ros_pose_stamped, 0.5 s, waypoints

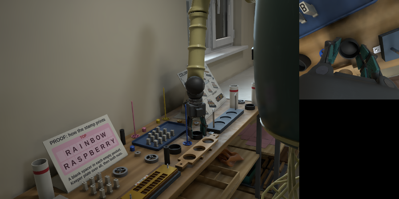R 481 -409 29, 1 0 -100, -79 -61 -1, 55. Camera 140 784 558, 42 -87 -27, -91 -41 -8
pose: {position: {x: 0.4811, y: -0.4090, z: 0.0290}, orientation: {x: -0.898, y: 0.440, z: -0.003, w: 0.003}}
gripper: {position: 0.0554}

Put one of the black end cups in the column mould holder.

pose: {position: {x: 0.4971, y: -0.4789, z: 0.0759}, orientation: {x: -0.898, y: 0.440, z: -0.002, w: 0.002}}
gripper: {position: 0.0446}
